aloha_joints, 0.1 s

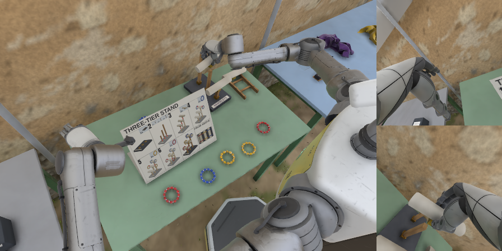R joints 48 60 -54 108 27 -75 64, 716 -340 250, 13 -20 -97, 98 -11 16, 34, tips 14 23 134, 25 73 136, 7 74 135, -11 74 131. L joints 45 82 -33 105 -125 51 -137, 682 381 376, 37 0 -93, -93 0 -37, 104, tips 9 10 133, 25 -112 135, 6 -113 135, -11 -113 131. Torso joints 839. Base. Camera 217 466 1038, 33 -45 -83, -77 -64 4
[0.787, 1.429, -0.574, 1.834, -2.186, 0.894, -2.390, 1.00, 0.009, 0.010, 0.133, 0.025, -0.112, 0.135, 0.006, -0.113, 0.135, -0.011, -0.113, 0.131, 0.829, 1.055, -0.940, 1.892, 0.475, -1.314, 1.118, 0.33, 0.014, 0.023, 0.134, 0.025, 0.073, 0.136, 0.007, 0.074, 0.135, -0.011, 0.074, 0.131, 0.839, 0.000, 0.000, 0.000]

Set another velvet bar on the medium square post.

[0.786, 1.430, -0.574, 1.835, -2.185, 0.893, -2.390, 1.00, 0.009, 0.010, 0.133, 0.025, -0.112, 0.135, 0.006, -0.113, 0.135, -0.011, -0.113, 0.131, 0.824, 1.035, -0.951, 1.870, 0.465, -1.301, 1.115, 0.19, 0.015, 0.046, 0.128, 0.024, 0.060, 0.132, 0.007, 0.068, 0.133, -0.011, 0.071, 0.131, 0.839, 0.000, 0.000, 0.000]
